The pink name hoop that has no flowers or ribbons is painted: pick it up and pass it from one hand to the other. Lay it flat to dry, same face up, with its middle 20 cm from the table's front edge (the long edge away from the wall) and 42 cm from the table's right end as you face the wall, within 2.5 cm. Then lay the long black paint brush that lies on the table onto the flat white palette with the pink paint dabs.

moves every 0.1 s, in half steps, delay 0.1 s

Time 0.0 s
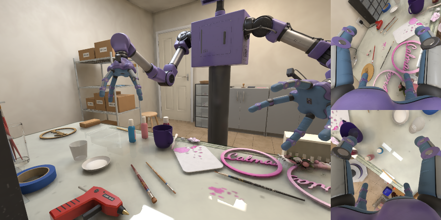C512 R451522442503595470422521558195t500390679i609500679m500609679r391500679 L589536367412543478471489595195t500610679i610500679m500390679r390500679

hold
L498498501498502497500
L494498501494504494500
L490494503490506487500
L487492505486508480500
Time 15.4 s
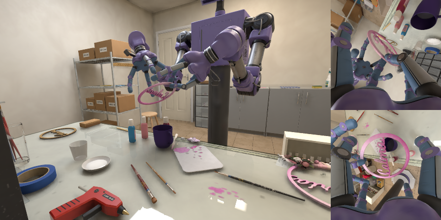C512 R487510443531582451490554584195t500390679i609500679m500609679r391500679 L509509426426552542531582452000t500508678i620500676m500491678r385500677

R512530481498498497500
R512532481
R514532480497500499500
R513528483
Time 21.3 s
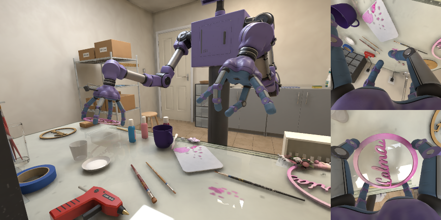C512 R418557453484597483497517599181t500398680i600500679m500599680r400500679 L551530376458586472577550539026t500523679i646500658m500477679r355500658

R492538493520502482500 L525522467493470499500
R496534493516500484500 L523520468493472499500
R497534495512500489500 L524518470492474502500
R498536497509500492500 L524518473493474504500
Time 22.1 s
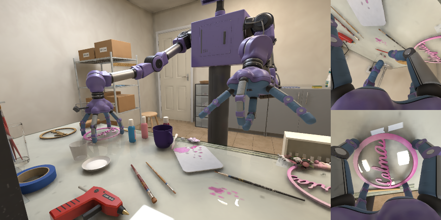C512 R416571452500600500500500600181t500398680i600500679m500599680r400500679 L560537364470583452559555558026t500523679i646500658m500477679r355500658

hold
hold
Lt500501500m500499500
Lt500512505m500487505
Lt500539509m500459509
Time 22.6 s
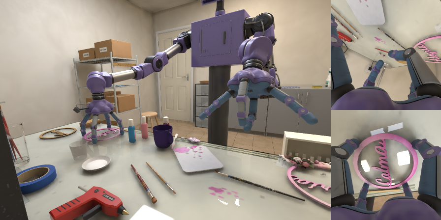C512 R416571452500600500500500600181t500398680i600500679m500599680r400500679 L560538364470582451559556558027t500523679i646500658m500477679r355500658

Rm501481503r521502503 Lt500564505m500434505
Lt500564498m500429496
Lt500548493m500447491
Lt500528493
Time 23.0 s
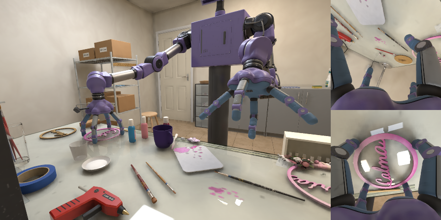C512 R416571452500600500500500600181t500398680i600500679m500599680r400501679 L560538364470582451559556558162t500591685i646500658m500409685r355500658

Lt500515495
hold
Lt500503499
Lt500501500
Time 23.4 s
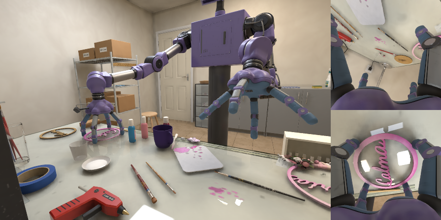C512 R416571452500600500500500600181t500398680i600500679m500599680r400501679 L560538364470582451559556558195t500611678i646500658m500390679r355500658

Rt500509502i484501503m500486503r516501503 Lt500498500
Rt500503501i495500501m500495501r505500501
Rt500499500i501500500m500501500r499500500 Lt500498500
Rt500497500i503500500m500503500r497500500
Rt500495500i505500500m500505500r495500500
Rt500492500i508500500m500509500r492500500
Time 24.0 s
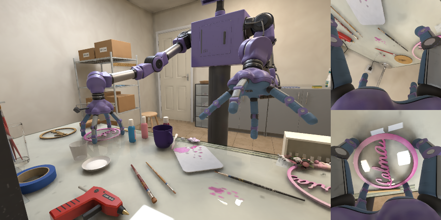C512 R416572452500600500500500600186t500396679i603500679m500602679r397501679 L560538364470582451559556558195t500610678i646500658m500390679r355500658

Rt500495500i506500500r494500500
Rm500504500
R499500498r500499500 Lt500493500m500506500
R495498496498500504500 Lt500487500m500512500
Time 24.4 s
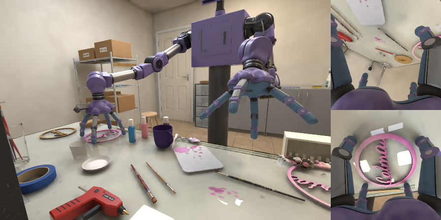C512 R416572452500600500500500600195t500390679i610500679m500610679r390501679 L560538364470582451559556558195t500609679i646500658m500390679r355500658

R490494490494500506500 Lt500488500m500512500
R488490486490500510500 Lt500491500m500511500
R482486480486500512500 Lt500494500m500511500
R483490482486500512500 Lt500495500m500512500
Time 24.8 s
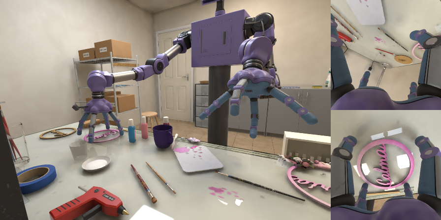C512 R414570450494600495500505600195t500390679i610500679m500610679r390500679 L560538364470582451559556558170t500595679i646500658m500405679r355500658

R479488480486500515500t500500499 Lt500495500m500512500
R480488481486500515500 Lt500494500m500512500
R483488482486500512500 Lt500493500m500512500
R484492484488500511500 Lt500492500m500512500
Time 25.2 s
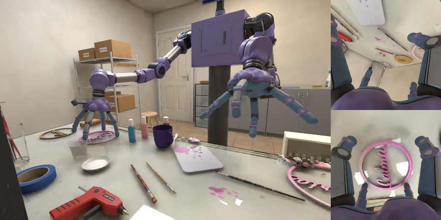C512 R409567446485598485499515599195t500390679i610500679m500610679r390500679 L560537364470582451559556558149t500588679i646500658m500419679r355500658

R489492488490500510500 Lt500492500m500512500
R496486498492500509500 Lt500492500m500512500
R503478505492500509500 Lt500492500m500512500
R511462512486500512500 Lt500491500m500512500
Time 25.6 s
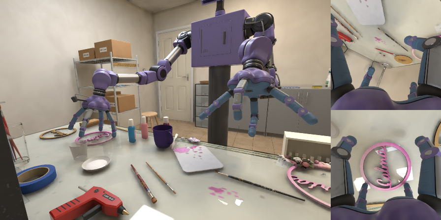C512 R407564444478595478497522598195t500390678i610500679m500610679r390500679 L560538364470582451559556558125t500578679i646500658m500434679r355500658

R516446516484500516500 Lt500492500m500512500
R520430519482500517500 Lt500489500m500512500
R517418518484500516500 Lt500488500m500512499
R513418515486500515500 Lt500488500m500512495
